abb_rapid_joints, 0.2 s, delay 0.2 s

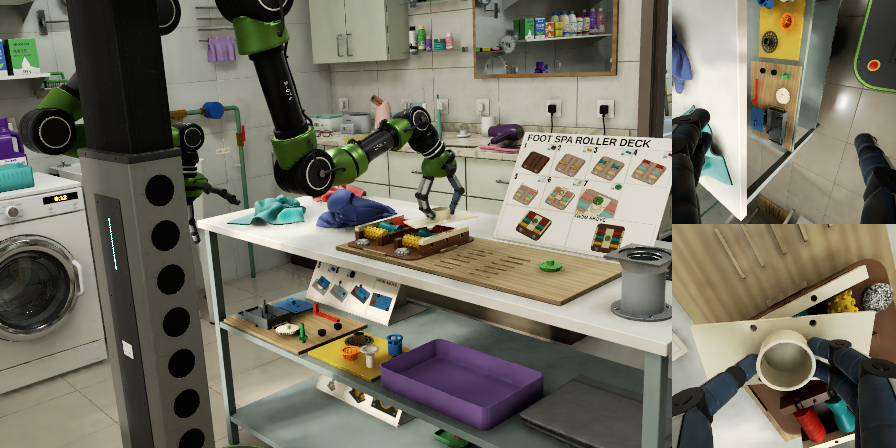R joints -1 8 99 -16 -70 -156, 575 -245 105, 0 -1 -100, -92 38 0, 41, tips 0 -29 144, 12 29 147, -12 29 147. L joints 0 -54 141 0 -95 0, 200 220 97, 53 0 -85, -85 0 -53, 126, tips 0 75 145, 12 -74 147, -12 -74 147. Torso joints 709. Base. Camera -756 -1405 509, 63 74 -24, 75 -66 -7
T_ROB_R: MoveAbsJ [-0.6,8.1,98.7,-15.9,-69.7,-156.5], vmax, fine, tool0;
T_ROB_R: g_MoveTo 40.8;
T_ROB_R: Set_thumb [0.0,-28.9,144.5];
T_ROB_R: Set_index [11.5,28.6,146.8];
T_ROB_R: Set_middle [-11.5,29.3,146.7];
T_ROB_L: MoveAbsJ [-0.4,-53.7,140.9,0.1,-95.0,0.3], vmax, fine, tool0;
T_ROB_L: g_MoveTo 126.1;
T_ROB_L: Set_thumb [0.0,75.2,145.4];
T_ROB_L: Set_index [11.5,-74.1,146.5];
T_ROB_L: Set_middle [-11.5,-74.1,146.5];
Set_torso [708.7];
Set_base [0.0,0.0,0.0];

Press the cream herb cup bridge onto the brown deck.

T_ROB_R: MoveAbsJ [-7.5,4.8,102.0,-6.2,-67.1,-170.2], vmax, fine, tool0;
T_ROB_R: g_MoveTo 26.0;
T_ROB_R: Set_thumb [0.0,1.7,131.9];
T_ROB_R: Set_index [11.5,1.9,137.1];
T_ROB_R: Set_middle [-11.5,2.3,136.8];
T_ROB_L: MoveAbsJ [-0.5,-53.7,140.9,0.1,-95.0,0.3], vmax, fine, tool0;
Set_base [0.1,0.0,0.0];
